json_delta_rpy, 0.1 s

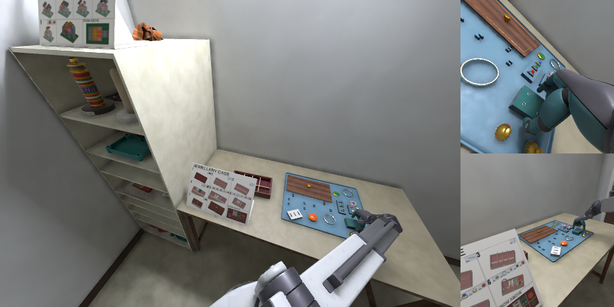R 325 -665 41, 0 0 -100, 88 -47 0, 38, tips 15 8 122, 15 86 122, 7 36 87, -8 32 78, -18 32 70. Base. Camera 36 150 935, 76 -17 -63, -22 -98 0

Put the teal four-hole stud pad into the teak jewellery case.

{"arm": {"position": {"x": 0.2, "y": -0.2, "z": -2.1}}}
